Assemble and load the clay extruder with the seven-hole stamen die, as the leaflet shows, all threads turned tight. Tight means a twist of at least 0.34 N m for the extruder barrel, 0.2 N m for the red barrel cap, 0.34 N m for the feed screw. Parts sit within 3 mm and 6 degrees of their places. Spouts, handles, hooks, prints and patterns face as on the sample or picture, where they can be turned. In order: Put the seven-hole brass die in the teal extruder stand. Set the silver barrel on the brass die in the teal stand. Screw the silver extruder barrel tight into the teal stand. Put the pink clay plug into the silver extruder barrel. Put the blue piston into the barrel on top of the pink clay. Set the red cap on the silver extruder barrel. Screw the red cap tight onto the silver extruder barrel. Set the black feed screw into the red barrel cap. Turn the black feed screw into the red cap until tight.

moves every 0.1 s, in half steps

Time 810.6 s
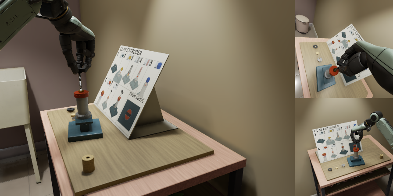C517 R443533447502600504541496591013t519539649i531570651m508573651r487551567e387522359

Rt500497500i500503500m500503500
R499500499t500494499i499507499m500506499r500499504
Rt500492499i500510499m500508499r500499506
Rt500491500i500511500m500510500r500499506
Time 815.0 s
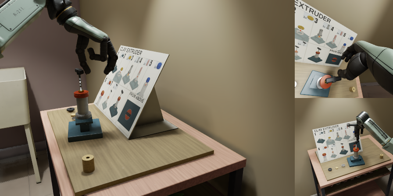C517 R458534445500600500600500506042t520527648i531588650m508589650r487548580e390517373

R469502471
R458502477t498495500
R452502493
R454502513t499495500
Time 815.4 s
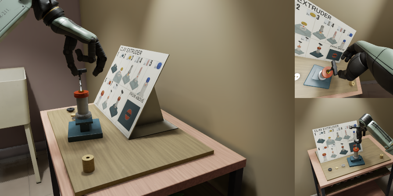C517 R448535441501600500600499506045t517525648i531588650m508589650r487548580e385520368

R464502532t500496501
R479502545
R493500548t502498501
R512500544t503499501
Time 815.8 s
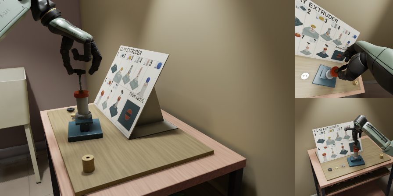C517 R445535450500600500600500506049t516521649i531588650m508589650r487548580e384518373

R529500536t504500500
R543500522t505502500
R548500507
R546500487t503505500
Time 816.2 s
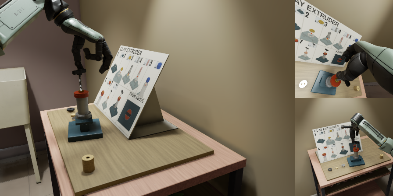C517 R454535454500600500600500506051t521519649i531588650m508589650r487548580e389515378

R539500471t502506499
R523500458t500507499
R507500452
R488500453t497504500
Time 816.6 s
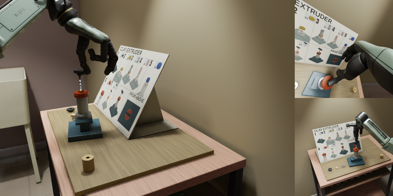C517 R458535445500600500600500506043t524526648i531588650m508589650r487548580e390517374

R471502461t496501500
R458502477t495499500
R452502493t495497500
R453502512t497495500
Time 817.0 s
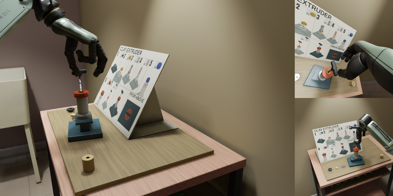C517 R449535441501600500600499506041t518529648i531588650m508589650r487548580e385520368

R461502529t499494501
R477500542t500494501
R493500548t501495501
R512500547t502496500
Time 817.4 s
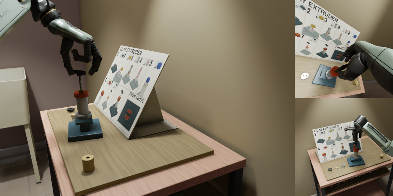C517 R445536450500600500600500506048t516522649i531588650m508589650r487548580e384518373

R528500537t504498500
R541500522
R548500507t504503500
R545500490t503505500
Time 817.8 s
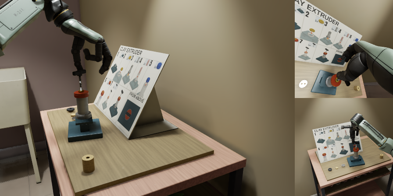C517 R454536454500600500600500506051t520518649i531588650m508589650r487548580e389515378

R540500473t502506500
R525500459t501507500
R509500452
R488500453t497504499
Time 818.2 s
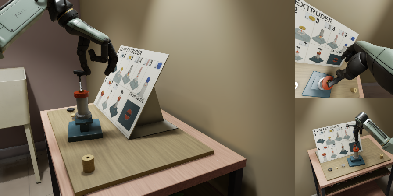C517 R458536446500600500600500506044t524526649i531588650m508589650r487548580e390517374

R471502458
R459502475t495499500
R455502491t496497500
R470502498t497495501
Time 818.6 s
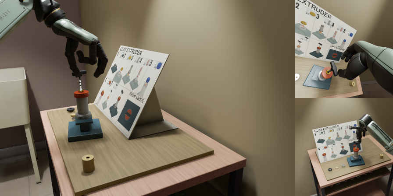C517 R450536441501600500600499506041t519528648i531588650m508589650r487548580e385520368

Rt498495501
Rt499494501
R500500500t500495500
R496500501t501495500
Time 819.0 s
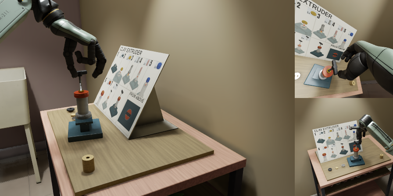C517 R449536441500600500600500506046t517524649i531588650m508589650r487548580e385520368

R483500514t502496500
R471500528
R478500541t503497500
R492500544t504497500
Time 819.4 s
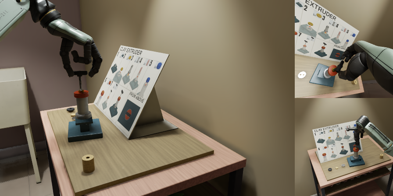C517 R445536446500600500600500506046t514523648i531588650m508589650r487548580e384519370

R499500531
R500500517t510498501
Rt512500501
Rt513500501
R500500508t510501501i500499500m500498500
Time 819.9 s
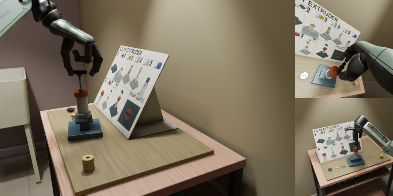C517 R445536448500600500600500507048t514522648i531588650m508589650r487548580e385518373

R501490507t507501501i499500500m500499500
R501478504500500500500t506508500i499497500m500496499r500500499
R499472504501490499500t507521496i499491498m499491497r500500497
R494472503501480499500t508536491i499484497m499484495r500500496
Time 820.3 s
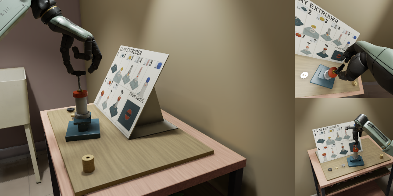C517 R445533449500600500599500511039t515526648i530585649m508584649r487548579e385518373

R492484500500472500500t508539487i499481495m499482494
R492492500500468500500t505529489i499485496m500486495r500500497
R492498500500464500500t502513496i499490498m500491498r500500497
R493500498501464501500t498475510i501509504m501511506r500500504
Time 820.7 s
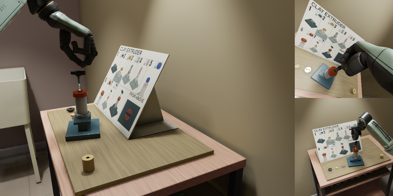C517 R443531449501600499594500534000t522559639i529570646m508567644r487548574e384520369

R494498497501464501500
R496500499500464500500
R499500499500466500500
R500502500501470501500
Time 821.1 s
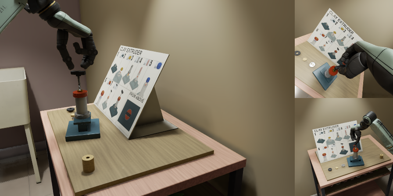C517 R442531448500600500581500558025t520535648i530579650m508578649r487548579e385521365

R500512500501478501500
R499524499500486500500
R499526499
R500520500
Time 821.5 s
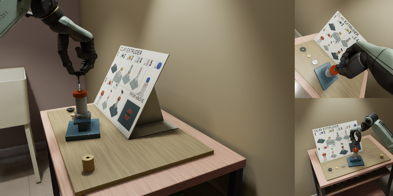C517 R442534448500600500574500568026t520534648i530579650m508579650r487548579e384522362

R501512499
hold
hold
hold
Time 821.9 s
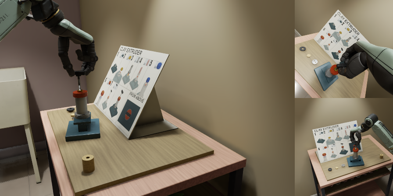C517 R442536448500600500574500567026t520534648i530579650m508579650r487548579e384522361

R500500500500512500500
R500500500500522500500
R500500500500528500500
R501500501500528500500m499498500
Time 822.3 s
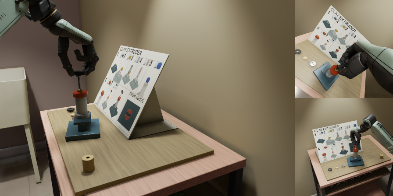C517 R442536449500600500584500554027t519533648i530579650m509581650r487548579e383522363

R503500500500528500500
R501500499500528500500m499497500
R501500499500528500500
R503502497500530500500t503502500m499496499
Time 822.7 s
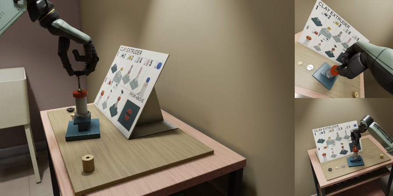C517 R442536449500600501593500536029t517532649i530579650m508580651r487548579e383521366

R501502499499530499500
R501502499499528499500t504503500m499496499
R503500497500528500500t505504500
R501502499499530501500m499495499
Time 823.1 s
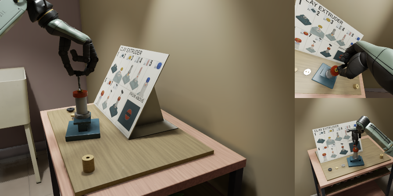C517 R443536449501600500599499516029t517531649i530579650m508580651r487548579e383520369

R501502499499530501500t506505500
R501500499500530500500m499495498
R501502499500530500500t507506499
R501502499500528500500
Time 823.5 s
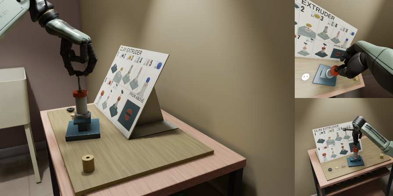C517 R443536449500600500600500494029t518531649i530579650m508579650r487548579e384518374

R503500500500528500500t507507499
R503500500500528500500
R503500500500518500500t508508499
R501502499t511509499m498494498
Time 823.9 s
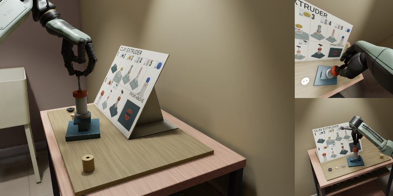C517 R443536449500600501598500480030t515530649i530579650m509581650r487548579e385516378

Rt512510499m498493498
Rt513510498
Rt514511498
Rt515512498m498492497
hold
Rt516513498
Rt517513497m498491497
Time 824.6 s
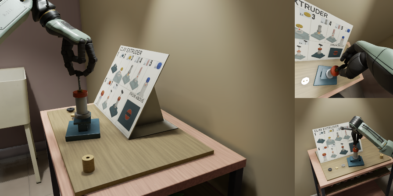C517 R443536449500600500598500481030t515531649i530579650m508581650r487548579e385516378

Rt517514497
Rt518514497
Rt518515496m498490496
Rt519515496
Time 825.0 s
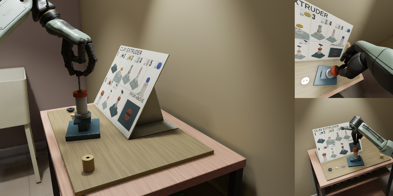C517 R443536449500600500598500481030t516531649i530579650m509581650r487548579e385516378

Rt519516496m498489496
Rt519516496
Rt520516496m498488496
Rt520517496
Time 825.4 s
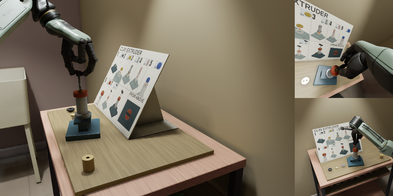C517 R443536449500600500598500482029t517531649i530579650m509581650r487548579e384516378

Rt520517496
Rt520518496m498487496
Rt521518495
Rt521518495m498486495
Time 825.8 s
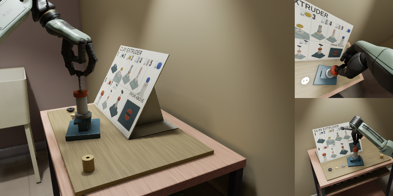C517 R443536449500600500598500482029t518532649i530579650m509581650r487548579e384516378

Rt521518495
Rt521519495m497485495
hold
R500500500499508501500t521519494m497484494
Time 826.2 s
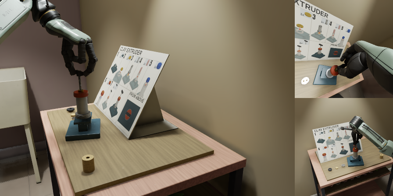C517 R443536449500600500598500482028t519532649i530579650m508581650r487548579e384516378

Rm498484494
hold
R500500500t517518494m499484494
hold
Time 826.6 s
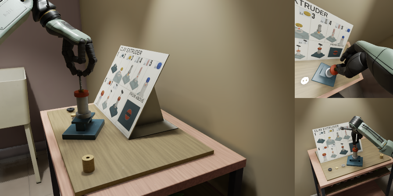C517 R443536449500600500598500481025t526535649i530579650m507579650r487548579e385516378

Rt511517495
Rt509516495
Rt507516495
Rt506515496
Rt505515496m500487495
Rt504514496
Rt503514496
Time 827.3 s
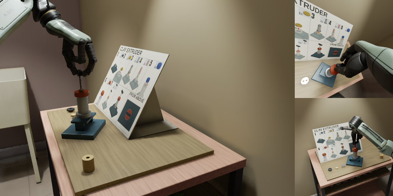C517 R443536449500600500598500480024t526535648i530579650m508578650r487548579e385516378

Rt502514497
Rt501513497
Rt500513497
Rt499512497m499488495
Rt499512497
R500500497504510499500t498512497
R500500497509518497500t498511497
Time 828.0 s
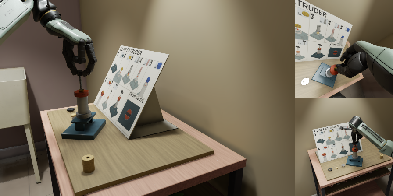C517 R443536449500600501597500477024t523535649i530579650m508578650r487548579e385516379

R500500497506516497500t497511497
hold
R499500496t499511497m499489496
hold
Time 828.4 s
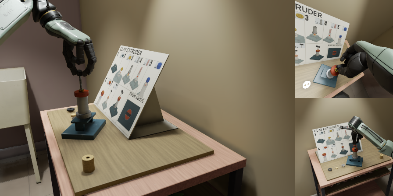C517 R444536449502600504596499471024t519535648i530579650m508578649r487548579e385516379

hold
Rt501510497m500489496
Rt501509497
Rm500490496
hold
Rt501508498
hold
Rt501507499m498491497
hold
Rt502507499
Rt502506499m499491497
Rm499492497
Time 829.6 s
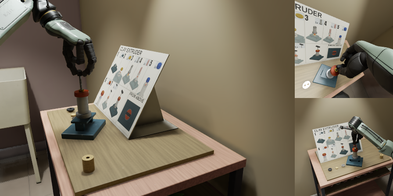C517 R444536449502600504596499471024t519535648i530579650m508578650r487548579e385516379

hold
hold
Rt503505499m500492497
hold
hold
Rm499493498
Rt503504499
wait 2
Rt503504499
hold
Rt503503499
Rt503503500m500494498
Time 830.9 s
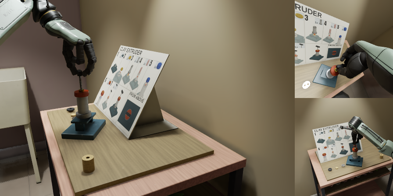C517 R444536449502600504596499471025t519534648i530579650m508578650r487548579e385516379

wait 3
Rm499495498
hold
Rt502503499
Rt502502499
Rm498495498
hold
Rt502502500
hold
Rm500496498
hold
